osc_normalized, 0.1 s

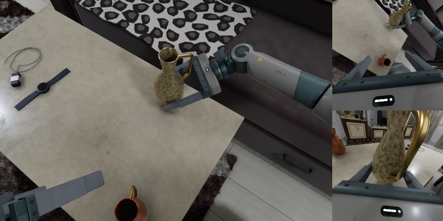R 727 182 587, -9 94 -34, 100 9 0, 100. L 435 393 807, 35 -47 -81, -5 -88 48, 128. Camera 349 226 1206, 45 -6 -89, -17 -99 -2

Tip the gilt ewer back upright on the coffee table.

[0.002, 0.000, -0.014, 0.000, 0.000, 0.000, -0.40, 0.000, 0.000, 0.000, 0.000, 0.000, 0.000, -1.00]
